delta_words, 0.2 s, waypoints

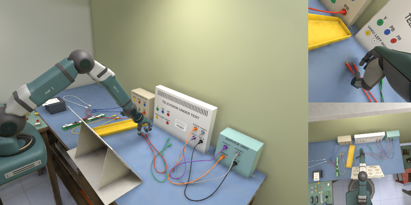R -21 692 999, 4 100 -5, 74 1 67, 12, tips 18 27 107, 18 66 108, 6 43 74. Base. Camera 720, 2 43 90, 100 -5 0

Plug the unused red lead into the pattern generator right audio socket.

R right 2 down 7 near 8 tipaway 1 cw 3 tipleft 1 close 1t501500500i500501500m500500499
